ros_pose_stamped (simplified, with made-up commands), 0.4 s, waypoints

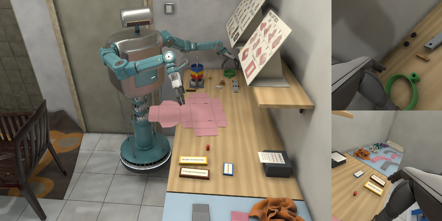R 682 -133 294, 22 21 -95, 72 -70 2, 96, tips 15 -17 120, 21 110 123, 4 111 122. L 268 776 78, 2 1 -100, -76 -64 -2, 96, tips 15 18 119, 21 -108 123, 4 -112 122. Base. Camera 1614 -954 988, -68 51 -53, 62 78 -5
right_pose: {position: {x: 0.6816, y: -0.1329, z: 0.2937}, orientation: {x: -0.909, y: -0.387, z: -0.144, w: 0.052}}
right_gripper: {position: 0.0960}
right_thumb: {thumb_x: 0.0154, thumb_y: -0.0171, thumb_z: 0.1205}
right_index: {index_x: 0.0207, index_y: 0.1096, index_z: 0.1227}
right_middle: {middle_x: 0.0044, middle_y: 0.1110, middle_z: 0.1224}
left_pose: {position: {x: 0.2680, y: 0.7760, z: 0.0778}, orientation: {x: -0.907, y: 0.421, z: -0.006, w: 0.008}}
left_gripper: {position: 0.0960}
left_thumb: {thumb_x: 0.0151, thumb_y: 0.0179, thumb_z: 0.1195}
left_index: {index_x: 0.0210, index_y: -0.1081, index_z: 0.1232}
left_middle: {middle_x: 0.0036, middle_y: -0.1124, middle_z: 0.1220}
base: {forward: 0.0000, left: 0.0000, turn_left: 0.000}

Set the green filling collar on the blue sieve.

right_pose: {position: {x: 0.6817, y: -0.1329, z: 0.2936}, orientation: {x: -0.909, y: -0.384, z: -0.151, w: 0.054}}
right_thumb: {thumb_x: 0.0148, thumb_y: -0.0180, thumb_z: 0.1195}
right_index: {index_x: 0.0211, index_y: 0.1106, index_z: 0.1210}
left_pose: {position: {x: 0.2670, y: 0.7782, z: 0.0372}, orientation: {x: -0.907, y: 0.421, z: -0.006, w: 0.007}}
left_gripper: {position: 0.0957}
left_thumb: {thumb_x: 0.0149, thumb_y: 0.0183, thumb_z: 0.1199}
left_index: {index_x: 0.0212, index_y: -0.1120, index_z: 0.1208}
left_middle: {middle_x: 0.0036, middle_y: -0.1125, middle_z: 0.1220}
base: {forward: 0.0001, left: -0.0005, turn_left: 0.000}
